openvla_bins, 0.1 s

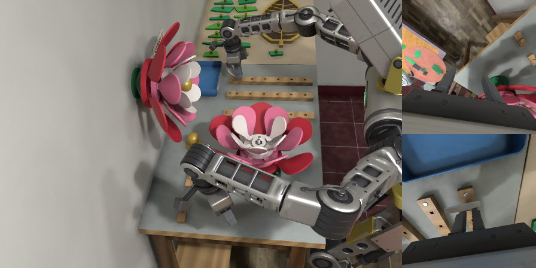R 155 -240 1746, 25 71 65, 15 -70 70, 14. L 61 187 1065, 32 62 71, -36 -62 70, 60. Base. Camera 1086, -10 -72 -69

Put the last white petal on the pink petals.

127 122 122 129 130 131 22 128 128 128 128 128 128 139 128 128 128
